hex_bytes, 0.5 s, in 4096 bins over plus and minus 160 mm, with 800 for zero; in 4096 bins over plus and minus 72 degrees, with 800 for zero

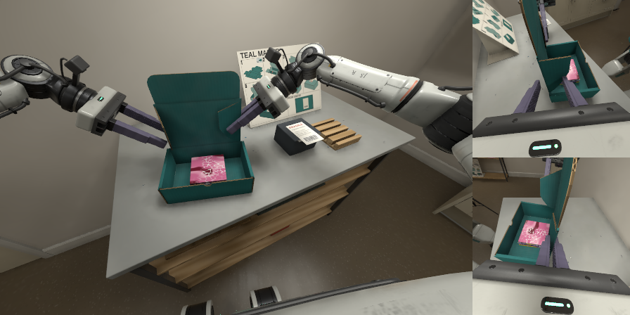R -15 281 399, -75 64 -13, -17 0 99, 7. L -208 280 359, 76 64 11, 15 0 -99, 58. Base. Head -10 46. Camera 418, 0 72 70, 100 0 0

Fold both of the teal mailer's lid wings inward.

800800800800800800FFF8B17A98E98017F67F6FDF800800800800800
